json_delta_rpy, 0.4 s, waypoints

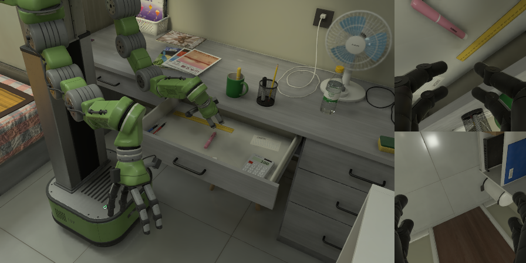R 670 -518 285, 27 -35 -90, 92 -19 35, 126, tips 18 -74 147, 18 74 147, -18 74 147, -18 -74 147. L 549 178 132, 10 58 -81, -73 59 34, 32, tips 19 24 147, 18 -24 147, -18 -24 147, -18 24 147. Camera 1073 -966 997, -38 71 -60, 87 49 4

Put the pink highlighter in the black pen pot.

{"right": {"position": {"x": -0.1, "y": 0.2, "z": 0.2}}, "left": {"position": {"x": -4.5, "y": -36.2, "z": -37.3}, "rotation": {"roll": -9.8, "pitch": -9.8, "yaw": 26.9}, "thumb": {"thumb_x": 0.3, "thumb_y": -0.7, "thumb_z": 0.0}, "index": {"index_x": 0.0, "index_y": 0.4, "index_z": -0.1}, "middle": {"middle_x": 0.0, "middle_y": 0.4, "middle_z": -0.1}, "ring": {"ring_x": 0.0, "ring_y": 0.1, "ring_z": -0.1}}}
